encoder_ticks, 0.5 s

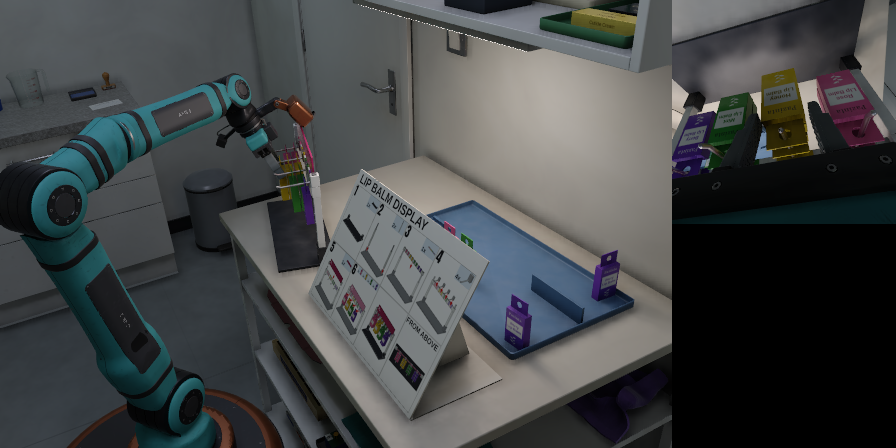R joints -29 -18 112 -21 72 58, 506 159 170, 38 -18 -91, 42 91 0, 53. Base. Camera -151 -1142 809, 46 74 -49, 82 -56 -8
1718,1845,3324,1808,2865,2709,53,0,0,2048

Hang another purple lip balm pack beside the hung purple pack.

1684,1830,3303,1816,2914,2711,53,0,0,2048
